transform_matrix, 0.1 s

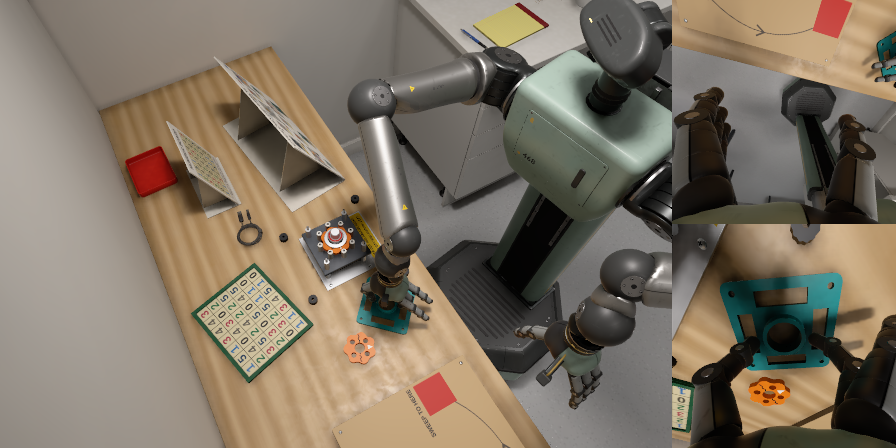R 527 -69 32, 0 0 -100, -60 80 0, 56, tips 0 -38 145, 23 102 129, 0 36 146, -23 102 129. L 440 283 276, 0 0 -100, 0 -100 0, 126, tips 0 76 145, 23 -74 147, 0 -74 147, -23 -74 147. Base. Camera 887 263 1222, -29 -43 -86, -80 60 -4
right matrix: -0.799 -0.602 -0.004 0.527 -0.602 0.799 -0.002 -0.069 0.005 0.000 -1.000 0.032; gripper: 0.056; thumb: 0.000 -0.038 0.145; index: 0.023 0.102 0.129; middle: 0.000 0.036 0.146; ring: -0.023 0.102 0.129
left matrix: 1.000 -0.001 0.000 0.440 -0.001 -1.000 -0.004 0.283 0.000 0.004 -1.000 0.276; gripper: 0.126; thumb: 0.000 0.076 0.145; index: 0.023 -0.074 0.147; middle: 0.000 -0.074 0.147; ring: -0.023 -0.074 0.147
base: 0.000 0.000 0.000

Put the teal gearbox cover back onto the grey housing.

right matrix: -0.797 -0.603 -0.004 0.527 -0.603 0.797 -0.001 -0.069 0.003 0.002 -1.000 0.024; gripper: 0.057; middle: 0.000 0.037 0.146
